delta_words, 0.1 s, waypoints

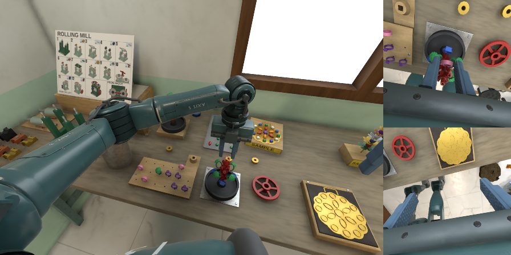R 382 260 169, 0 100 0, 96 0 -27, 110. L 112 411 344, -2 99 -10, 97 -1 -23, 26. Base. Head 16 41. Camera 546, 0 66 75, 100 0 0

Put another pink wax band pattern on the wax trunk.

R down 1 L left 10 up 20 away 10 tipaway 0 B500500500 E496500
